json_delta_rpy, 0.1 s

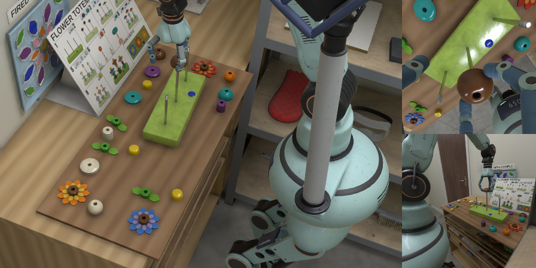R 424 0 222, -8 -3 -100, -91 -40 9, 69, tips 0 -63 145, 31 11 146, -30 11 145. Base. Camera -184 1171 1378, 26 -62 -74, -88 -47 8

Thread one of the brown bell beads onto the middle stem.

{"arm": {"position": {"x": 0.1, "y": -0.9, "z": -12.9}, "rotation": {"roll": -1.3, "pitch": 3.1, "yaw": -0.1}, "grip": 0.38}}
